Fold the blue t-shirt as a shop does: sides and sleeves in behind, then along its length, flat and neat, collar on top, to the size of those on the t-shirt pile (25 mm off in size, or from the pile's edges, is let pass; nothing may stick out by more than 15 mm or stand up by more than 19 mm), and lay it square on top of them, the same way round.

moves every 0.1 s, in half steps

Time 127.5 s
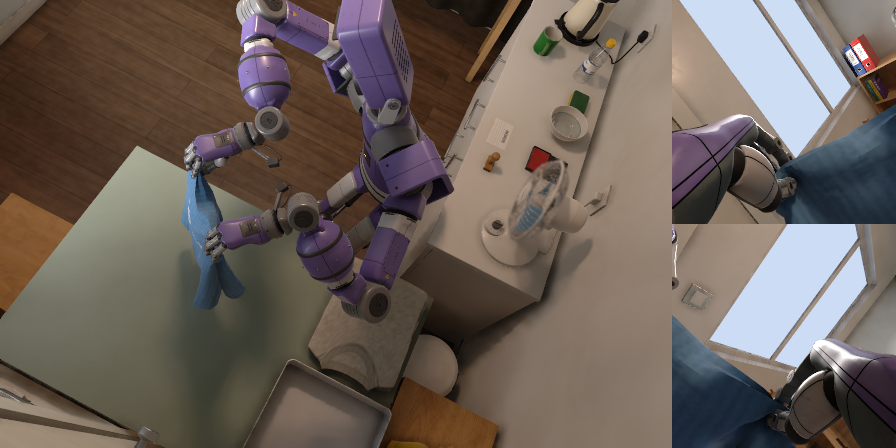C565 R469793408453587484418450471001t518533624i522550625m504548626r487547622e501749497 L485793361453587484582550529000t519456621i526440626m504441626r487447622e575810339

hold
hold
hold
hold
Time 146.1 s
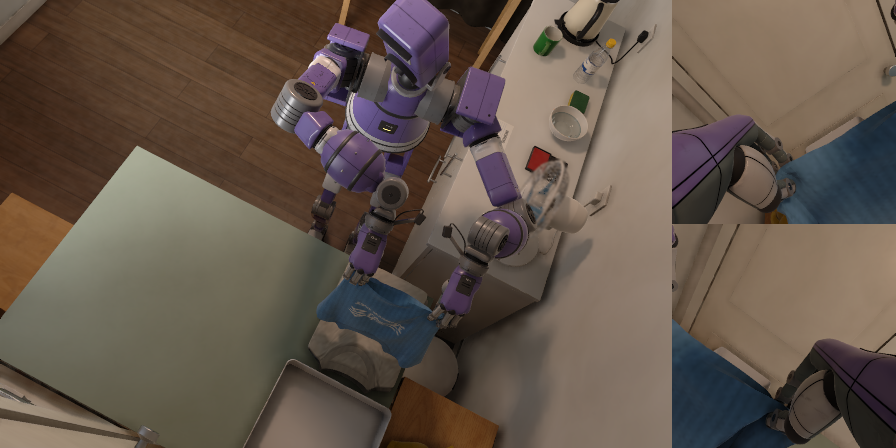C565 R567795346491597477464475410001t519533624i522549625m504547626r487547622e525753432 L613795328491597477536525590001t517456622i526441626m504441627r487447622e672801396

R489504464516506494500 L485504453516506494500
R490502468514506493500 L486502457514506493500
R492502473512506495500 L489502464512504495500
R493502478509504496500 L491502473509504496500
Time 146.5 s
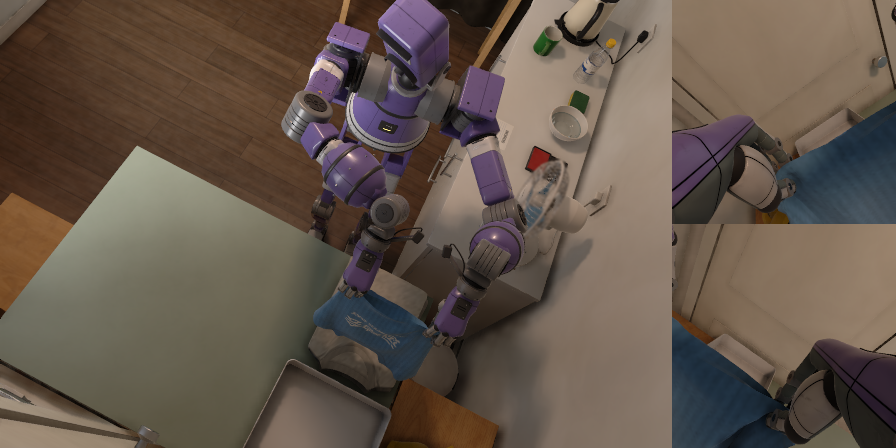C565 R565795340495599488459487410001t519532624i522549625m504547625r487547622e531756428 L610796319494599489541513590001t517456622i526441626m504441627r487448622e662795392

R497500487505502497500 L496500484505502497500
hold
hold
hold
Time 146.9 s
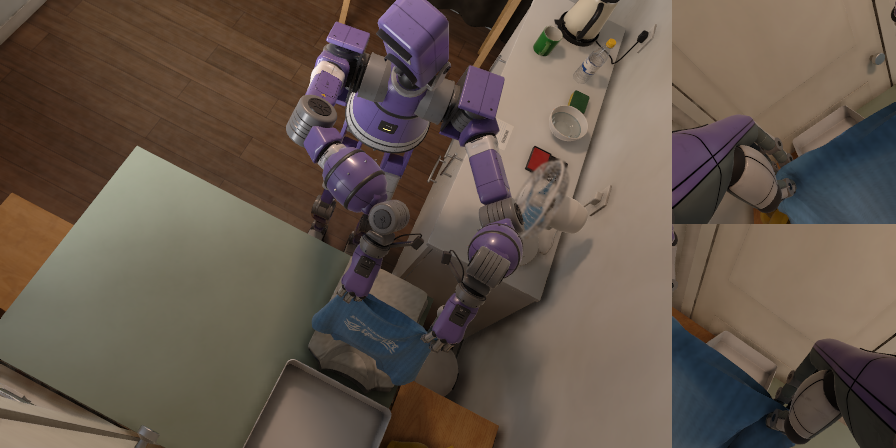C565 R565796338496599491458490410001t519532624i522549625m504547625r487547622e533757427 L610796317495599491543510590001t517457622i526441626m504441627r487448622e660793392

R500500500
hold
L500500500
hold
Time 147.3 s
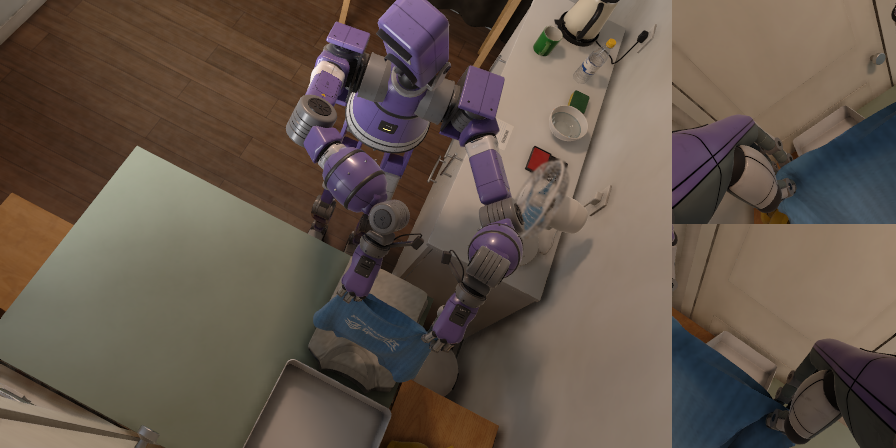C565 R565796338496599490458490410001t519532624i522549625m504547625r487547622e533757427 L610796317495599491542510590001t517457622i526441626m504441627r487448622e660793392

hold
hold
hold
hold
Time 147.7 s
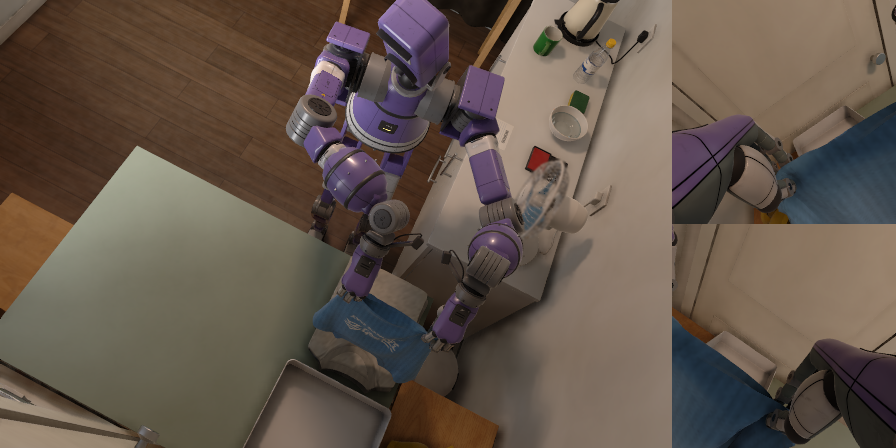C565 R565796338496599490458490410001t519532624i522549625m504547625r487547622e533757427 L610796317495599491542510590001t517457622i526441626m504441627r487448622e660793392

hold
hold
hold
hold
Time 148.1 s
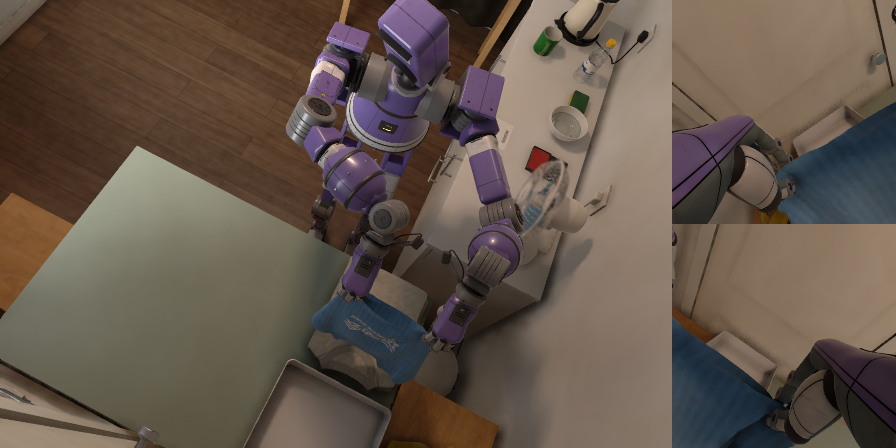C565 R565796338496599490458490410001t519532624i522549625m504547625r487547622e533757427 L610796317495599491542510590001t517457622i526441626m504441627r487448622e660793392

hold
hold
hold
hold
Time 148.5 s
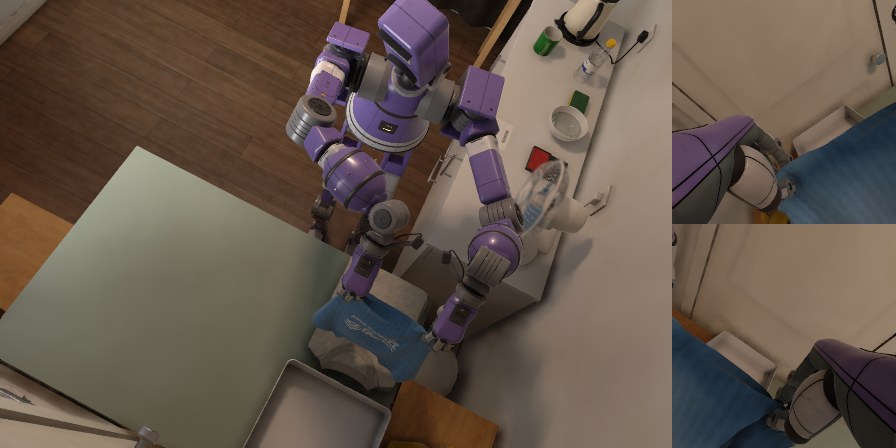C565 R565796338496599490458490410001t519532624i522549625m504547625r487547622e533757427 L610796317495599491542510590001t517457622i526441626m504441627r487448622e660793392

hold
hold
hold
hold
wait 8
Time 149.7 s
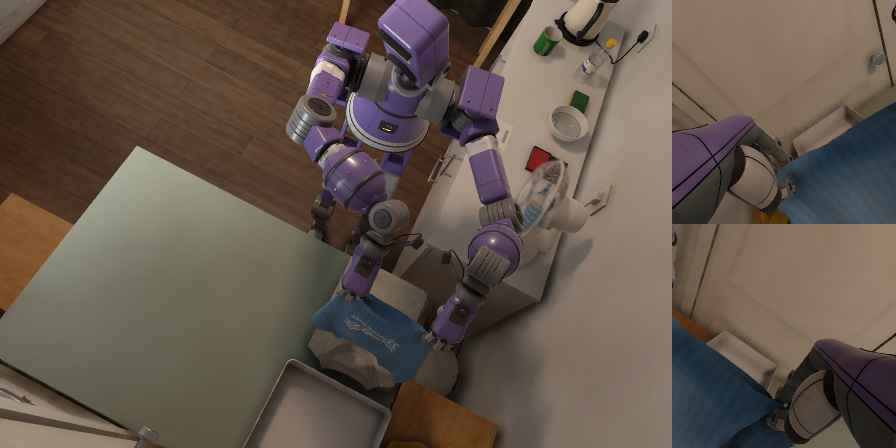C565 R565796338496599490458490410001t519532624i522549625m504547625r487547622e533757427 L610796317495599491542510590001t517457622i526441626m504441627r487448622e660793392

R493500486493500504500 L493500486493500502500
R487502472486500507500 L487502472486500507500
R484504465483500508500 L482504464483500508500
R484502465483500508500 L484504465481500508500
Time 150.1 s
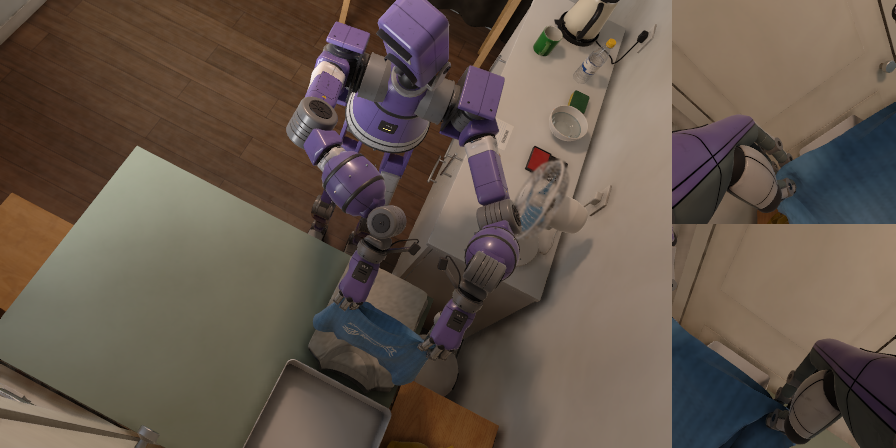C565 R562796332491598481459479411001t519532624i522549625m504547625r487547622e534758426 L607796311491598482542520589001t517456622i526441626m504441627r487448622e659794392

R484502465483500508500 L484502465481500508500
R484502465481500508500 L484502465481500510500
R484504465481500508500 L484502465483500510500
R484504465481500508500 L485504463481500508500
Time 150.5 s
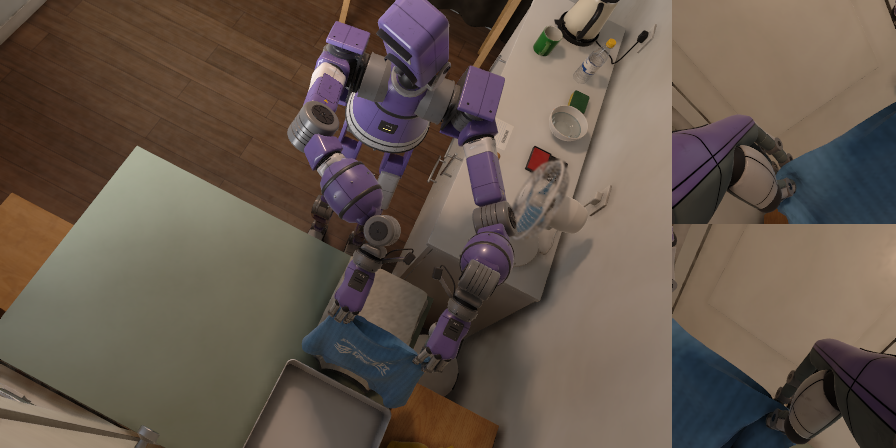C565 R559796324486594469460466415001t519533624i522550625m504547626r487547622e535761425 L603796303485594469540534585000t517456622i526441626m504441627r487448622e657797391

R484504465483500508500 L484502465481500508500m501514493
R484502465483500508500 L484504467483500508500
R484502465481500510500 L484504465483500510500
R484502465481500510500 L484504465481500510500
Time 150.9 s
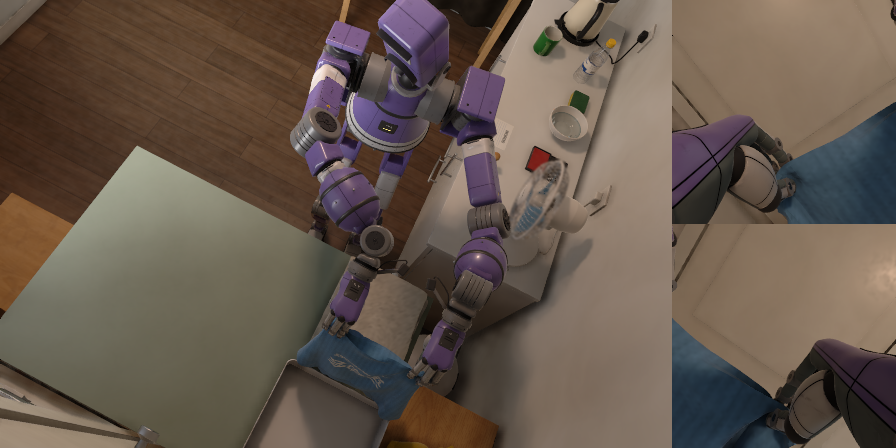C565 R555797316480588458463453420001t519533624i522550625m504547626r487547622e537764423 L600797295480588458538547580000t518456622i526441626m504440627r487448622e654799391

R484504465481500508500 L484502465481500508500
R484504465481500508500 L484502465483500508500
R482504464481500508500 L484502465481500508500
R486508467483500508500 L486508467483498508500
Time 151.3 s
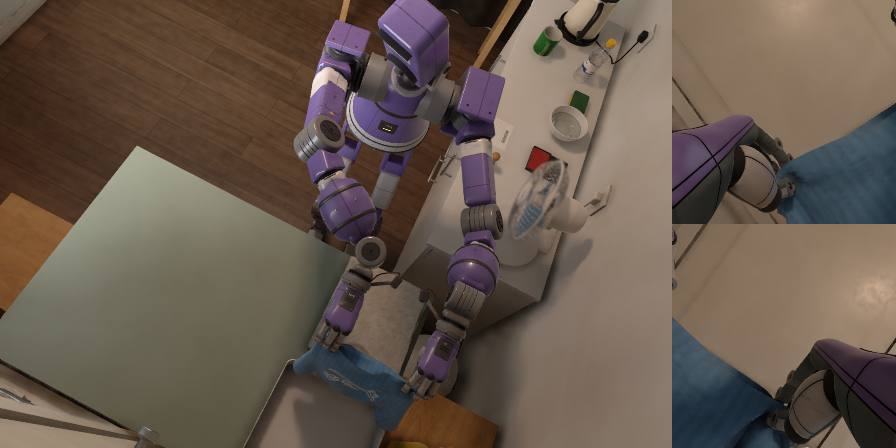C565 R552798309475581447465442427001t519533624i522550625m504547626r487547622e539768421 L596797288475581447535558573000t518456622i526441626m504440627r487448622e650801391

R492520481 L492522481
R499536498500500500500 L499536498
R503544505 L503544505502500499500
R502544507502500499500 L504546507e514520502
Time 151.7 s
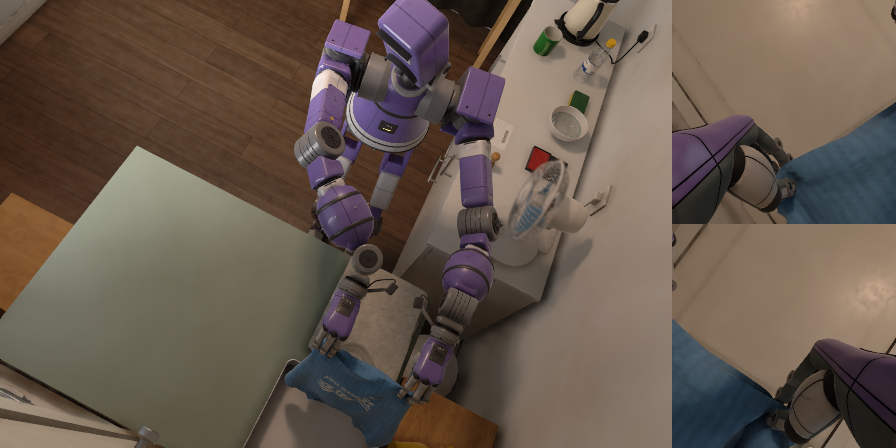C565 R552805308475580446466440427001t519533624i522550626m504547626r487547622e540773420 L596805287475580446534559573000t518456622i526441626m504440627r487448622e649805392

R502546507504500499500 L502546507505500497500
R502546507505502497500 L502546507
R502546507505500497500 L502544507504500499500
R504544507505500497500 L504544507505500497500
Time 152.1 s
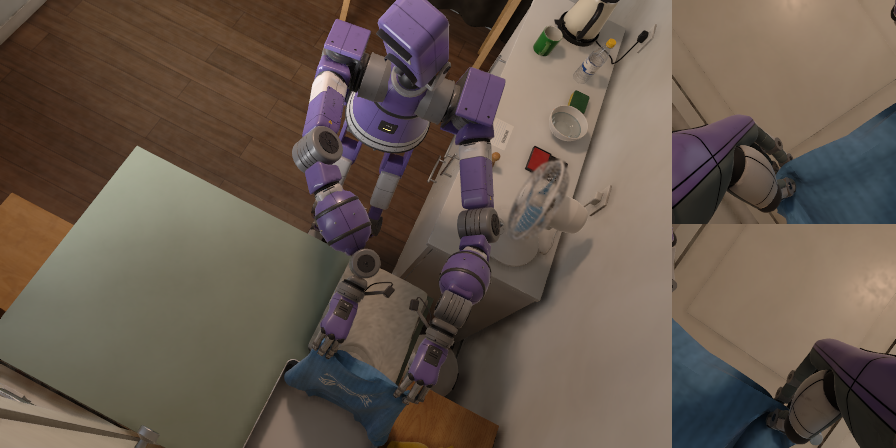C565 R552815309476582449465443425001t519533624i522550625m504547626r487547622e539776420 L597815288476582449535557575000t518456622i526441626m504440627r487448622e652809393

R507540514507500498500 L507540514507502496500
R512536524509500496500 L510536523509502496500
R513530528510500494500 L513532528511500497500
R513528528510500494500 L515530529512500495500
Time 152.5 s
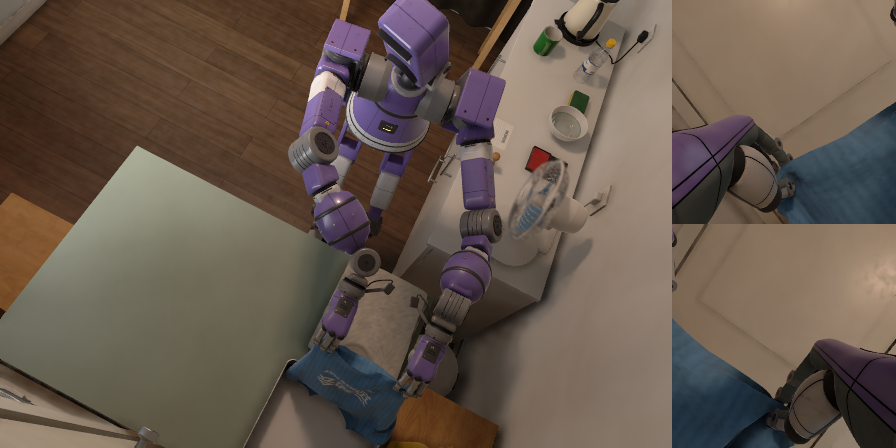C565 R555822314479586454463449422001t519533624i522550625m504547626r487547622e537777420 L599822293478586454537551578000t518456622i526441626m504440627r487448622e655813395

R511532528512500495500 L513532528512500495500
R513532528512500495500 L513532528510500494500
R513532528511500497500 L513532528510500494500
R514530526509500496500 L514530526512500495500
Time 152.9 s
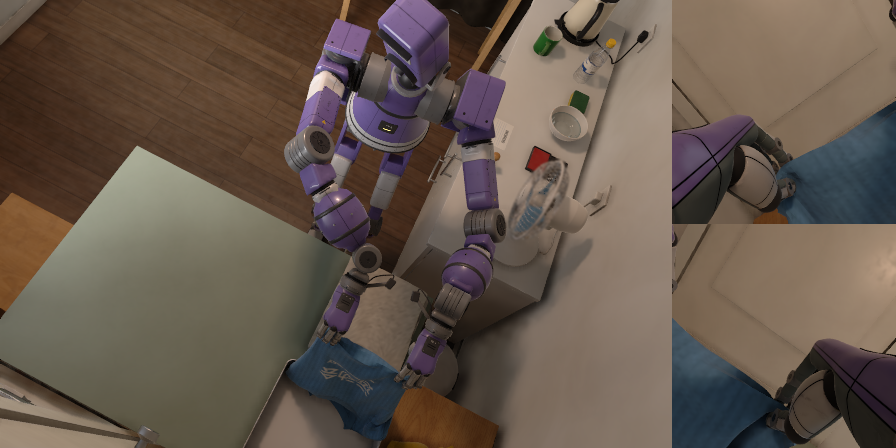C565 R557829320481590461462456418001t519533624i522550625m504547626r487547622e535778420 L602829299482590461539543581000t518456622i526441626m504441627r487448622e660817397

R513532528510500494500 L514532526512500495500
R513532528512500495500 L511532528511500497500
R513532528512500495500 L513532528509500496500
R513532528512500495500 L513532528510500494500
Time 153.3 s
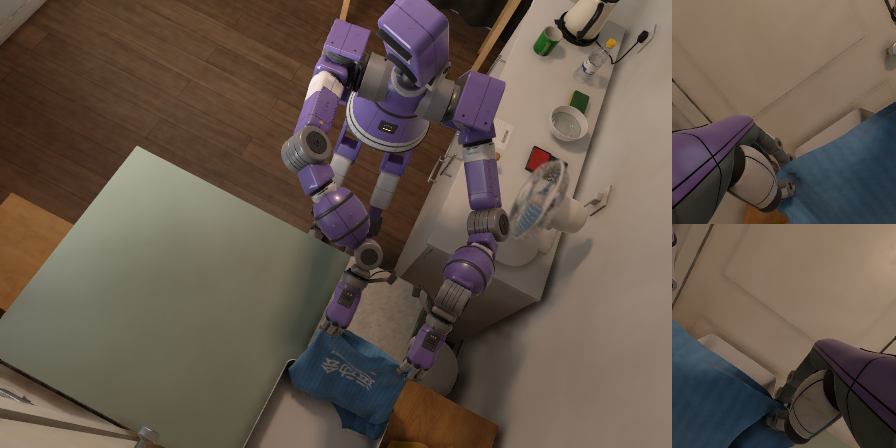C565 R560836326485593468460464415001t519533624i522550625m504547626r487547622e533779421 L605836305485593467540536584000t518456622i526441626m504441627r487448622e664820399

R513532528512500495500 L513532528512500495500
R512532526512500495500 L514532526512500495500
R512532526510500494500 L514532526512500495500
R512530526509500496500 L512530526510500494500
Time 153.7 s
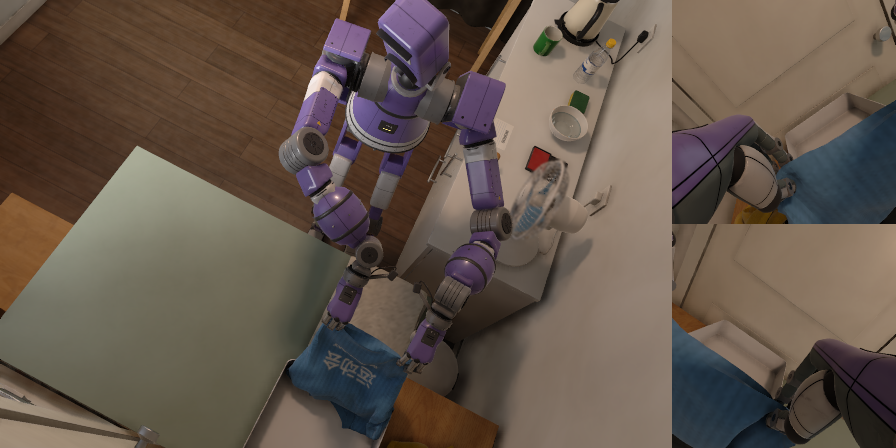C565 R563843332488596475459472413001t519533624i522550625m504547626r487547622e532780421 L608843311488596475541528587000t518456622i526441626m504441627r487448622e667823401

R508518517507500498500 L508518517
hold
L500500500502500501500
hold
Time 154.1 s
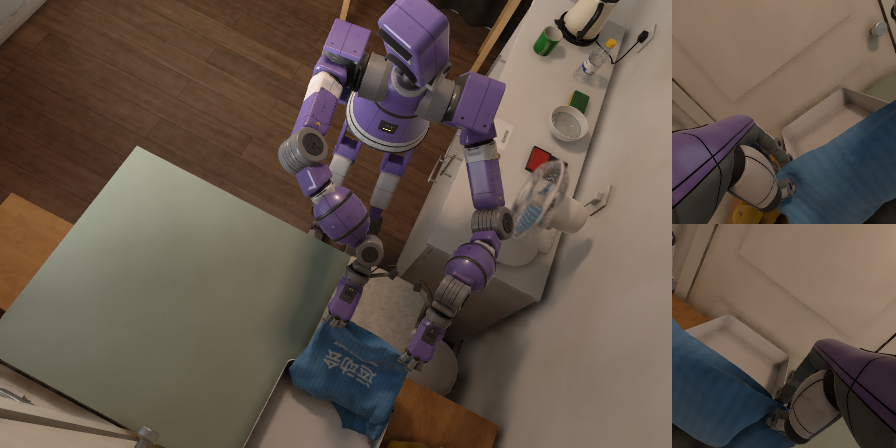C565 R564844334489597477459474412001t519533624i522550625m504547625r487547622e531781421 L608844313489597477541526588000t518456622i526441626m504441627r487448622e669823402

R500500500
hold
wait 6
R507512514498500499500 L507512514
R513524528498500501500 L513524528498500501500
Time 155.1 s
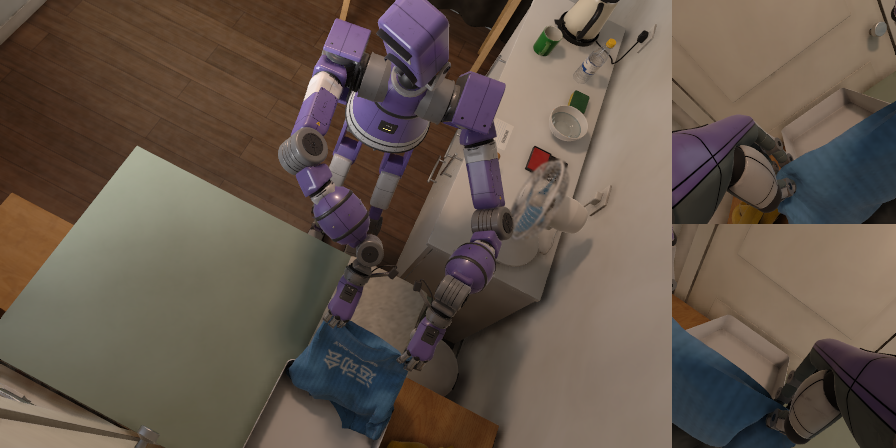C565 R564845334489597476459474413001t519533624i522550625m504547625r487547622e531781421 L609845314489597477541526587000t518456622i526441626m504441627r487448622e669824402

R518532536498500501500 L516532535
R516530533 L518530534498500501500
R516532533498500501500 L516530533498500501500e539514527
R516530533e502504499 L516530533
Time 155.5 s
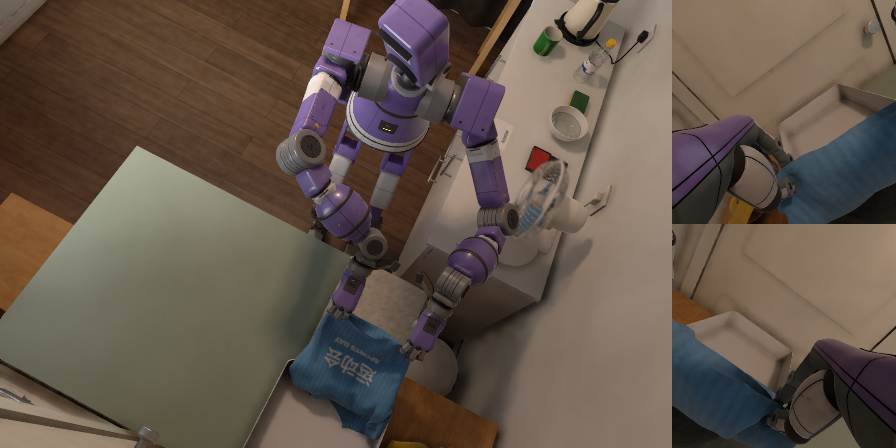C565 R567852341488596474459472413001t519533624i522550625m504547625r487547622e530783421 L612852321488596475541528587000t518456622i526441626m504441627r487448622e677828408

R516530535 L516532535498500501500
R516528533498500501500 L516530533
R516532535 L516530533
R520532534498500501500 L520532534498502501500
